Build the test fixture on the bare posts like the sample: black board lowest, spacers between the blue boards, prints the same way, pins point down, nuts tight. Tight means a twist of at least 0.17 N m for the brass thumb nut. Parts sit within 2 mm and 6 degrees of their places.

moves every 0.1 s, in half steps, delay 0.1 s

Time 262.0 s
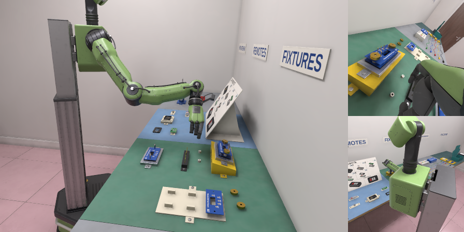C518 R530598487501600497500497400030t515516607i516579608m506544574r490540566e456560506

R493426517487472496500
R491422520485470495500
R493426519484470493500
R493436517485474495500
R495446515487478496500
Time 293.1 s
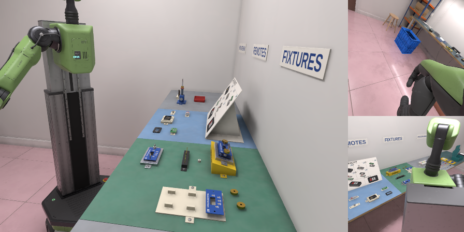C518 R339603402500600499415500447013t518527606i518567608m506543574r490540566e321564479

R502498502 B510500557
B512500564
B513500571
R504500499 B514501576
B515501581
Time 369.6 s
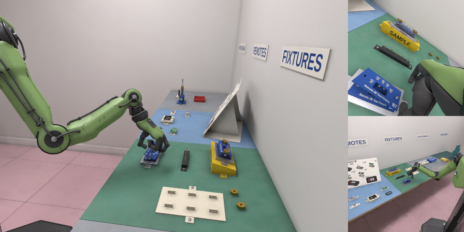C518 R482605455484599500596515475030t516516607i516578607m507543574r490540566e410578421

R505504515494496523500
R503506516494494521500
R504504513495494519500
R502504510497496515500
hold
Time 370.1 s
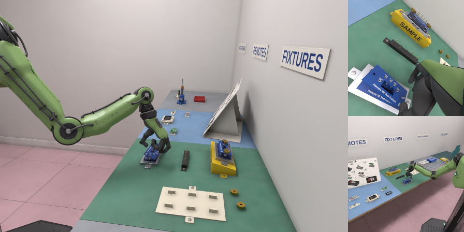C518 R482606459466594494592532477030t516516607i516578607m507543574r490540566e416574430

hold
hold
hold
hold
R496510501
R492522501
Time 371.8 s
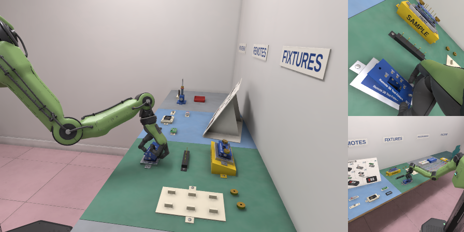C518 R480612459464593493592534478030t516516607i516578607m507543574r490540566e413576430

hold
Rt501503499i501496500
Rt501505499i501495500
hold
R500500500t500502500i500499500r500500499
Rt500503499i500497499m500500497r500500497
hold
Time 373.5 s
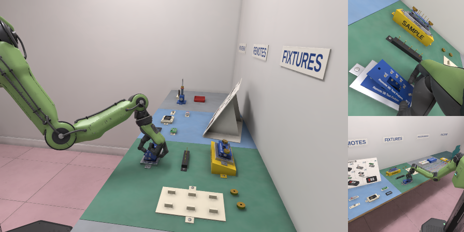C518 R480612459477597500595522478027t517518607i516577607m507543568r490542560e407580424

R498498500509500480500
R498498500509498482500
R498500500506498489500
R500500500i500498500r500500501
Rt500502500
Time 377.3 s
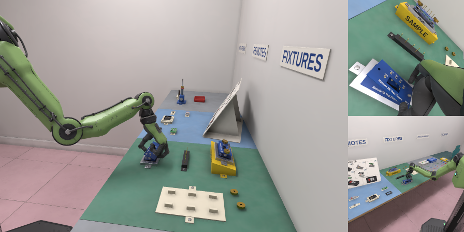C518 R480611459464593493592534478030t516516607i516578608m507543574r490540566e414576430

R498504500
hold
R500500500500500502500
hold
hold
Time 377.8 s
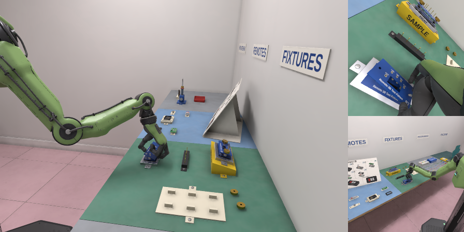C518 R480612459463593493591534478030t516516607i516578608m507543574r490540566e414576430

R500500500500500500500t501502499i501496500
Rt501504499
hold
Ri500499499
Rt500505499i500496498m500500498r500500499
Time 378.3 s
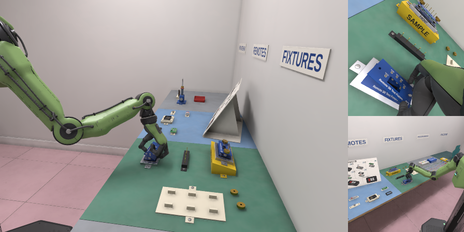C518 R480612459463593493591534478028t516517607i517576608m507543574r490540566e414576430

Rt500508498i501493497m500500497r500500497
R500500500t500509498i501492498m500500497
Rm500500497r500500497
Rm500500497r500500497
Rm500500497
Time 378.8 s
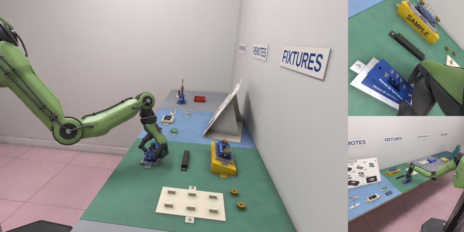C518 R480612459463593493591534478027t516517607i516576608m507543571r490541563e414576430

Rm500500497r500500497
hold
R500500500502500498500m500500497r500501497
R500500500501500496500
R500500500503500493500m500500497r500501498
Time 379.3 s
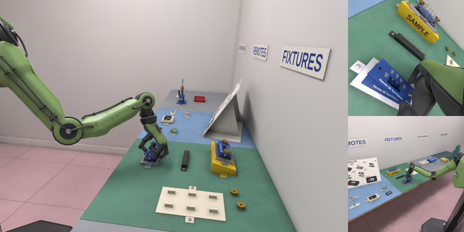C518 R480612459464593494592533478027t516518607i516576608m507544566r490541558e413576429

R500500500503502491500
R500500500504502489500m500501498r500501499
R498500500504502489500
R498498500504502489500
R498500500504502489500
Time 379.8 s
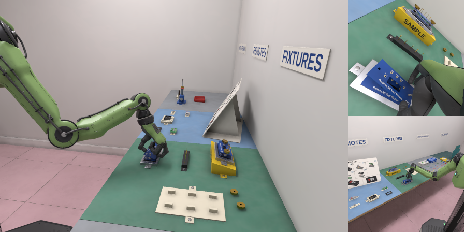C518 R480612459472596497594527478028t516518607i516576608m507544563r490542556e410578426

R500500500504502489500
R498500500504502489500
R500500500505502491500
R502500500505502491500t500509498i500497500r500501499
Rt500502500i499504502m500499508r500498507
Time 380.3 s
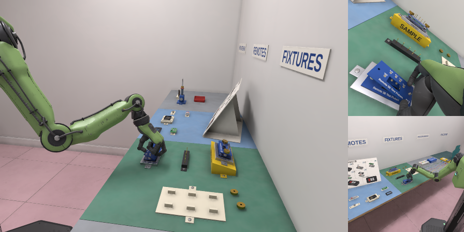C518 R480612459481598502595519477021t517520607i517568606m507545563r490543556e406580423

R504500501502500498500r500498507
R504502501t500502499
R502502500m499500505r500499505
Rt499503498
Rt499503498m500500503
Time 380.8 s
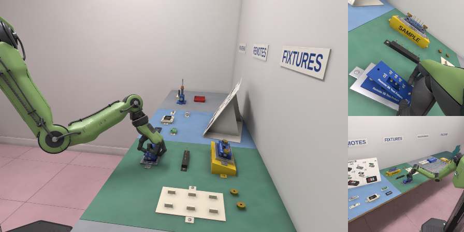C518 R480611459483598503596518477023t517520608i517572608m506543572r490540564e406580422

Rt499503498
Rt499503498
hold
hold
R502500500t499504498
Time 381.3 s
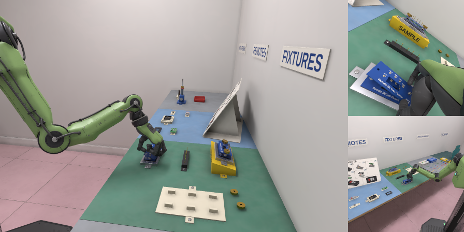C518 R480611459483598503596518477023t517520607i517572608m506543574r490540566e406580422

hold
R502502500t498504498
hold
Rt498504498
Rt496498499i499506500
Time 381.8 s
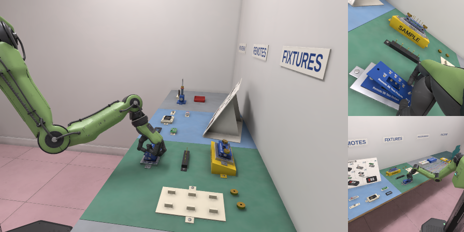C518 R479611459483598503596518477022t517521606i517572608m506543574r490540566e406580422

Rt496497500
Rt497496500
Rt501496501
Rt502498501
hold
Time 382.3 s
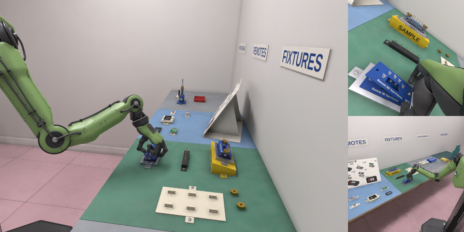C518 R480612459482598503596518477029t514517607i516578608m506543574r490540566e406580422

Rt501499500
hold
hold
R503486508501502504500
R511476516499504508500
R520480533499502516500
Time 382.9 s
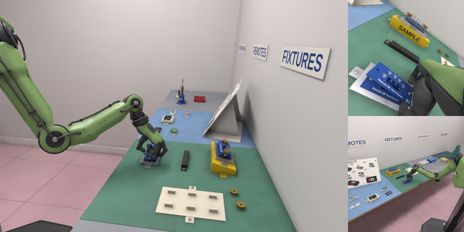C518 R480610460481598503595519476030t516516607i516578608m506543574r490540566e408579425

R524492544498498525500
R525496550497496529500
R522498547499494527500
R517502538500494520500
R509506527500496512500
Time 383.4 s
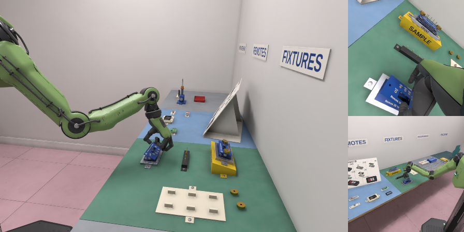C518 R485608471460592500590539478030t516516607i516578608m506543574r490540566e420570441

R500512514501498506500
R493516505
hold
R496504501
hold
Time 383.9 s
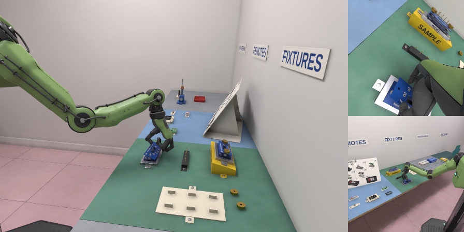C518 R485610474456590500588543480030t516516607i516578608m506543574r490540566e420570442

hold
R498500498
R496502499
R496500499
R494498501
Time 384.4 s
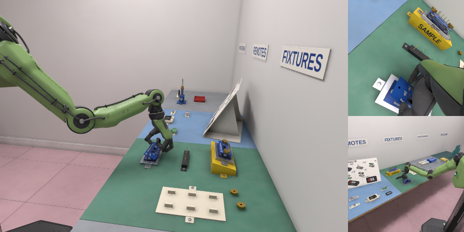C518 R484611474457590500588542480030t516516607i516578608m506543574r490540566e420570442

R494496503
R494496503
R494492503
R494492503
R496492503
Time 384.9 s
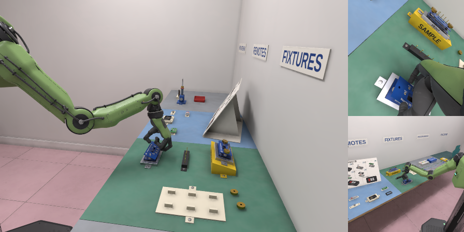C518 R483609474457590500588543480030t516516607i516578608m506543574r490540566e419571442

R496494503
R498496502
hold
hold
R498498502502500498500
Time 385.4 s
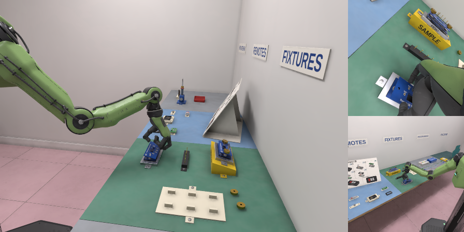C518 R482609475457590501588543480030t516516607i516578608m506543574r490540566e419571442

R498496502
R496496503
R498496500
R498498500
hold
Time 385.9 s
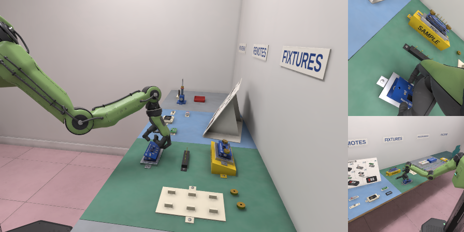C518 R482608475457590501589542480030t516516607i516578608m506543574r490540566e418571442

hold
R502488498500504498500
R501480496501504494500
R500484490503502485500
R495496485504500479500
R495500483506498475500
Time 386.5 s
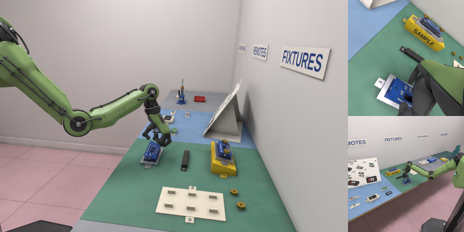C518 R482605473466594504592534479030t516516607i516578608m506543574r490540566e416574438

R493502483508496474500
R493504483507494472500
R493504483507494472500
R494506479506494475500
R493510473502494479500
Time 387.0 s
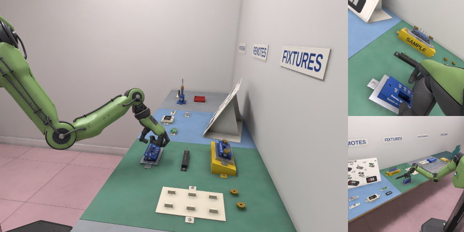C518 R481606468489599509598513485030t516516607i516578608m506543574r490540566e406581426

R493514471498496488500
R495516472495498497500
R499510482
R499504492498500500500
hold
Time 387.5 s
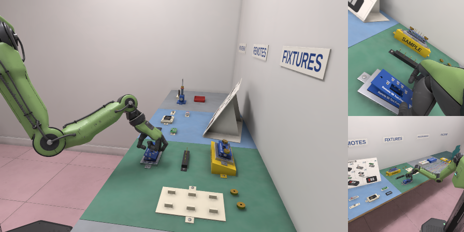C518 R481609463494600506599507486030t516516607i516578608m506543574r490540566e402582420

hold
R502500500504502497500
R502502498505502493500
R501502496506502491500
R501504494506502491500
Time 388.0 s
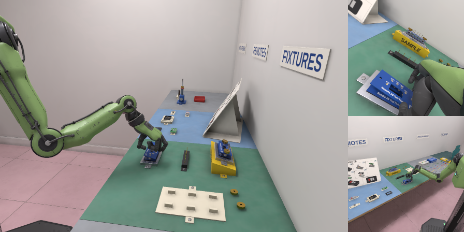C518 R481609462498600509599504485030t516516607i516578608m506543574r490540566e401582418

R501506496505502493500
R500510498503500495500
R500508502
R500508502502500500500
hold
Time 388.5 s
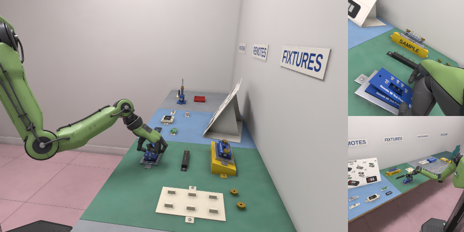C518 R481611462501599512599500485030t516516607i516578608m506543574r490540566e399583416

hold
hold
R500502500
hold
R498502500
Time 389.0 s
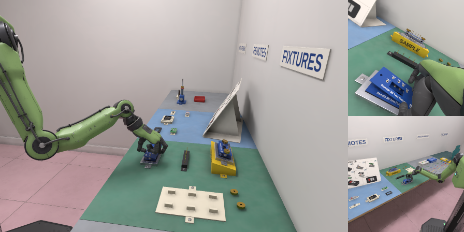C518 R481612462501599513599501485030t516516607i516578608m506543574r490540566e399583416

R498502500
hold
hold
R500502500
hold
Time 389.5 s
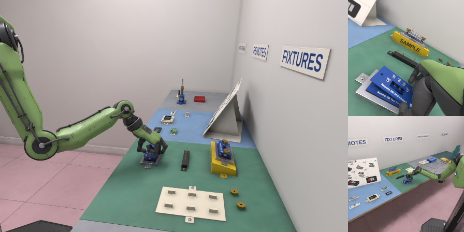C518 R481612462501599513599501485030t516516607i516578608m506543574r490540566e398583416

R500502500
hold
hold
hold
Rt501505500i501495500
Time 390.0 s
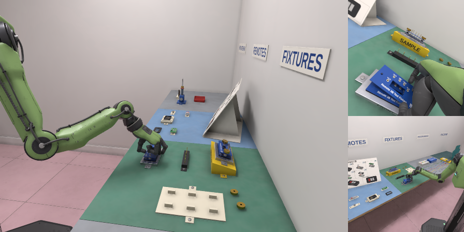C518 R481612462501599513599501485030t516516607i516578608m506543574r490540566e398583416

hold
Ri501495500
Rt500502499i500499499m500500499r500500499
Rt500504499i500497499m500500497r500500497
hold
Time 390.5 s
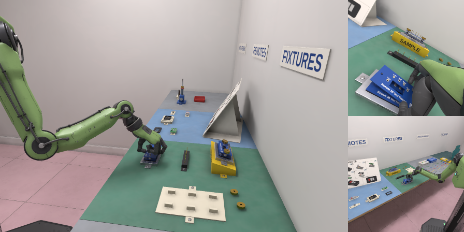C518 R481612462501599513599501485027t516517607i516576607m506543573r490540565e398583416

Rt500506499i501495499m500500497r500500497
Rm500500497r500500497
hold
Rm500500497r500500497
hold
Rm500500497r500501497
